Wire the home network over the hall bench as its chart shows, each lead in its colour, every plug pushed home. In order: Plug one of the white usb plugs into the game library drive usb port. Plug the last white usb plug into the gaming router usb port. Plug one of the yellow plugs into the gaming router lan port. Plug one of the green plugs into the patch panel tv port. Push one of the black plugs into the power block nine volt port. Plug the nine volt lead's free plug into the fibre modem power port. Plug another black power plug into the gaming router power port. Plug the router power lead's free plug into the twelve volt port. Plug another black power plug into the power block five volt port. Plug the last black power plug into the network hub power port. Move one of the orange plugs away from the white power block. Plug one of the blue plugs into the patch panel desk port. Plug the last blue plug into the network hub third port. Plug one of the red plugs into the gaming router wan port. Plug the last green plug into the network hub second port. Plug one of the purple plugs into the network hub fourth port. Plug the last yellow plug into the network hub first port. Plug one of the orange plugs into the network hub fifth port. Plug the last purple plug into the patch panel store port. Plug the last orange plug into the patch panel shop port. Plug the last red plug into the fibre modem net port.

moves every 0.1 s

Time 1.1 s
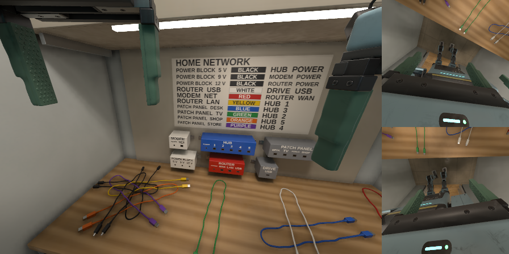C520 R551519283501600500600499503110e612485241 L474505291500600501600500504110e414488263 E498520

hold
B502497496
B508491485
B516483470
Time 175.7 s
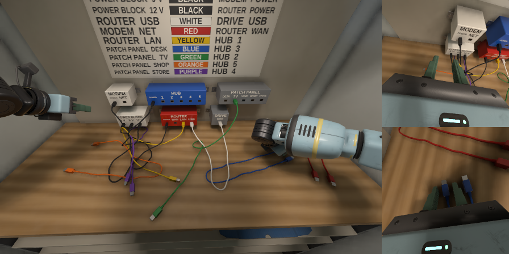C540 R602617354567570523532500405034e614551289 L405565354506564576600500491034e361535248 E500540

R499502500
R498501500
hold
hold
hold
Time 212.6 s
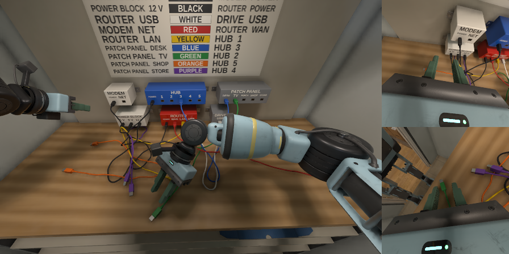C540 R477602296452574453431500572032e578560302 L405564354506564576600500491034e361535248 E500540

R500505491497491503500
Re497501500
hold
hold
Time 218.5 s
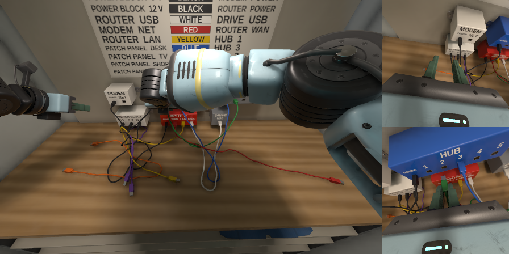C540 R479574371499571571600500501014e547518298 L405564354506564576600500491034e361535248 E500540

hold
hold
R501499502
R501498504
R502498505
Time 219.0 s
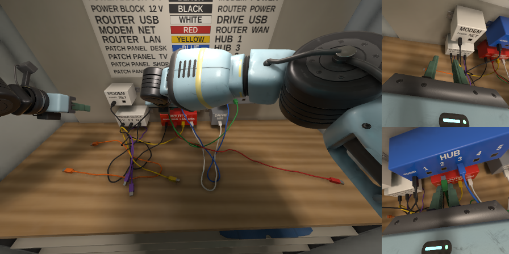C540 R479573372499571571600500501014e547518298 L405564354506564576600500491034e361535248 E500540

R502498505500501500500
R502498505
R501499505
R501499506
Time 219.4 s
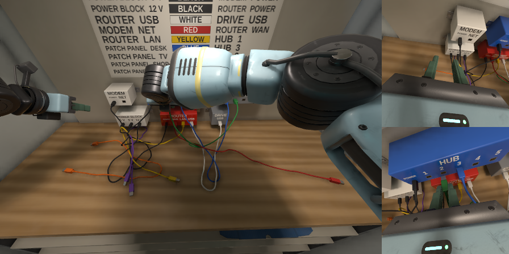C540 R480572375500571571600500501014e546518298 L405564354506564576600500491034e361535248 E500540

R501499505
R501500505
R500500506
R500500506
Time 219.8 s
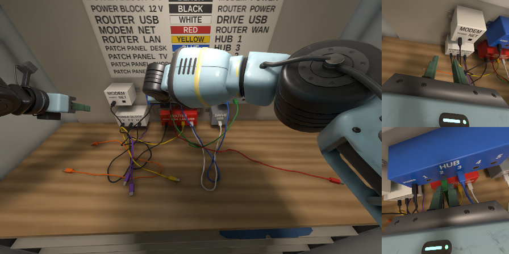C540 R480572377500571571600500500014e545520298 L405564354506564576600500491034e361535248 E500540

R500499506
R499499506
R499500507
R500500508
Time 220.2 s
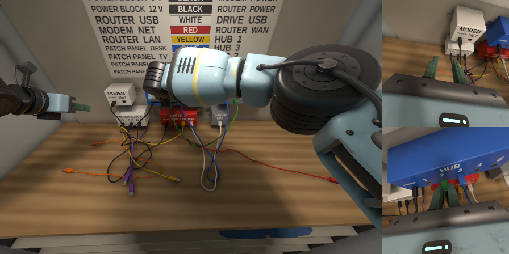C540 R480572378500571570600500500014e544521298 L405564354506564576600500491034e361535248 E500540

R500500509
R500500511
R500500512
R500500512
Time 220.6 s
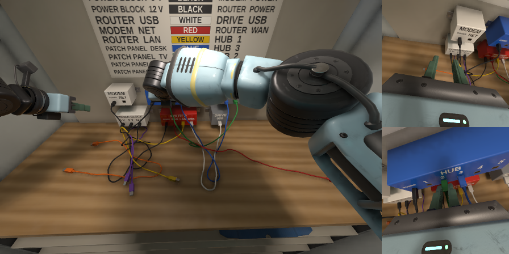C540 R480572380500572570600500500014e543523299 L405564354506564576600500491034e361535248 E500540

R500501502501500500500
R500500502
hold
hold
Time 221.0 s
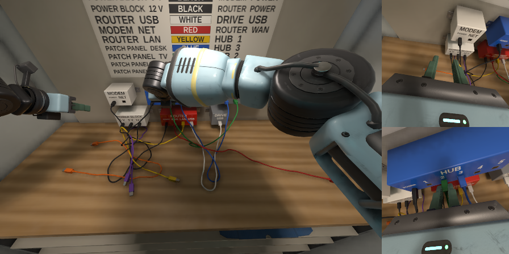C540 R480572380500571570600499500014e544522299 L405564354506564576600500491034e361535248 E500540

hold
hold
R500501501500500500500
hold
hold
hold
R500500500
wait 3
R500500500500500500512 L503501498498506500466
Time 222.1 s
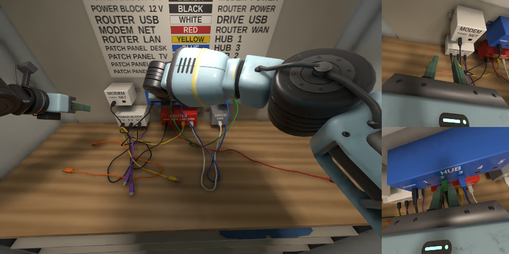C540 R480572380500571570600499500014e544522298 L405564354506564576600500491034e361535248 E500540

L507502496495512501500
L511504494492518502500
L514505493489523504500
L515506492488527505500
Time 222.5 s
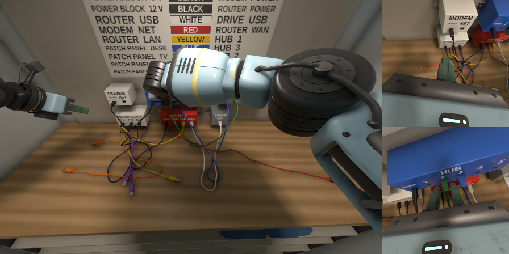C540 R480572380500571570600499500026e544522298 L408566352520571567596500471000e362534249 E500540

R500499499 L516506490488529506500
R500492493501500500500 L516506489489530507500
R501483485 L515506489491531508500e512493521
R509477477 L515506489493532508500e512494521
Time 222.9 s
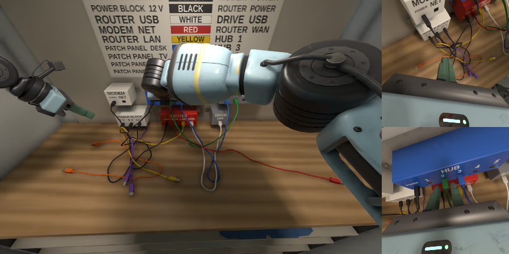C540 R481569376500571571600499500026e546519298 L416569347538585538571500429000e365532257 E500540

R520475473501499500505 L515505489496532507500e512496520
R537482477 L516506490497533505500e512497518
R552493484501499500503 L515506490498533505500
R560500491501499500500e561488493 L515506490499533504500
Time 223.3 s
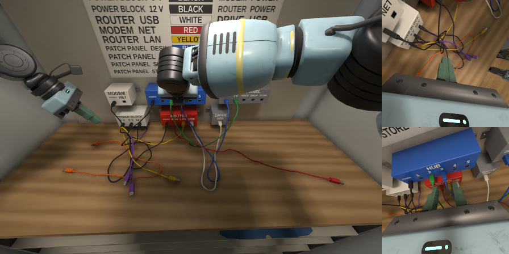C540 R492562368499569572600500502034e565508296 L421570343543589516535500406000e371531266 E500540

R561502493501498500500e560491489 L514505490500533503500
R561502492e559495486 L513506490500533502500
R561502492501499500500e558499483 L513506490500533501500
R560501493501499500500e556502480 L514506490500533499500
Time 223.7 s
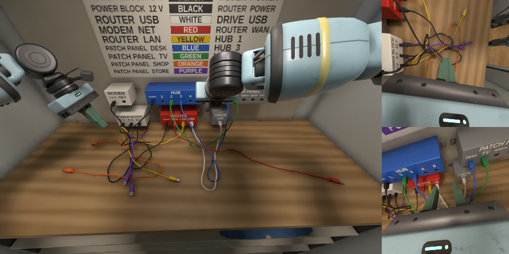C540 R521562364497568573600500504034e590506290 L428573339541591492480500402000e376531273 E500540

R560503493501498500500e554506477 L514508490500533498500
R560502493e553508473 L513509490499533498500
R560502492501499500500e552517472 L513511490499533498500
R560502493502499500500e552526470 L513515490498533498500
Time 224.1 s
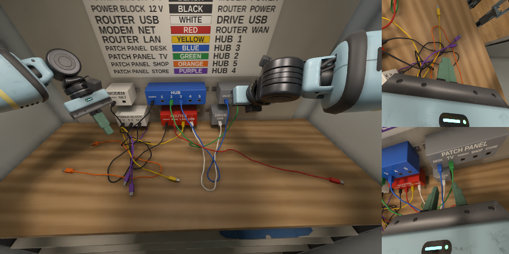C540 R544563361495567574600500506034e614510279 L433576335536589473441500420000e383533281 E500540

R560503493501498500500e548524465 L512521490498532498500
R559502493501498500500e543524462 L511526491497532498500
R558501492501499500500e538528462 L510531490497533499500
R552502493501499500500 L510534490497533499500
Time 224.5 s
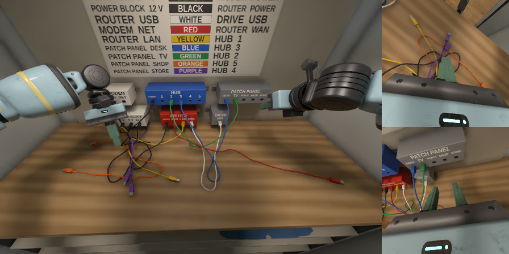C540 R569564358493565575600500509034e633521264 L438585331521587455410500457000e392538289 E500540

R544501495501499500500 L510535490497532499500
R533501496 L507536488497526500500e517514510
R523501497501500500500 L505535486498519500534e509512505
R511500499 L502528486499510500500
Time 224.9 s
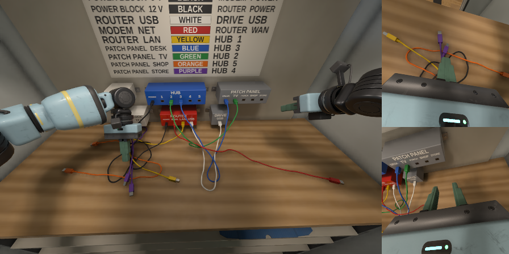C540 R587564356492564576599500510034e640528253 L441602325499584446400500501000e399545293 E500540

R504501499 L500522487
R500499500 L499510494
L500504498500500499500
hold
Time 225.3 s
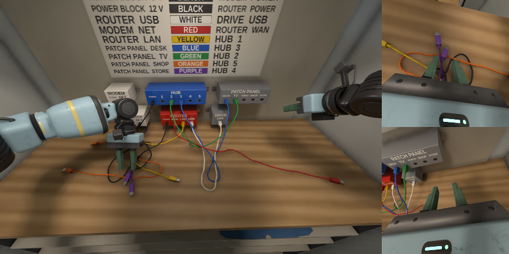C540 R589564355492564576599500510034e641528253 L442608322498584446400500504034e398547292 E500540

hold
hold
L501504495500506500496
L502508490501512501494
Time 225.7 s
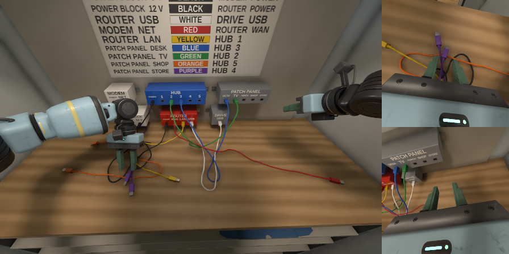C540 R589564355492564576599500510034e641528253 L442608321496584446400500507033e398548292 E500540

L502510490501512501500
L501509492500508500500
L500508494500504500500
L500506497
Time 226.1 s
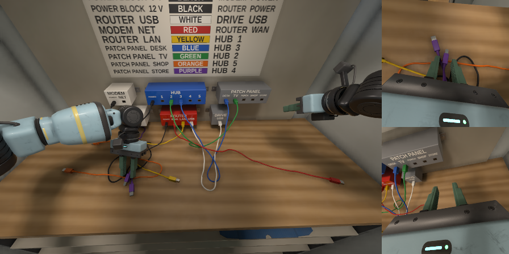C540 R588564355492564576599500510034e640528253 L442612318489585448402499520028e397549292 E500540

L500503499
hold
hold
L500500500500500500472
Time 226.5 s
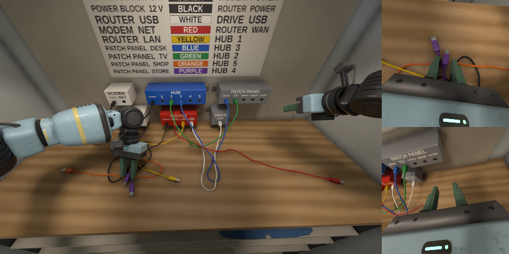C540 R588564355492564576599500510034e640528253 L442613317489585448402499520028e397550292 E500540

hold
hold
hold
hold
hold
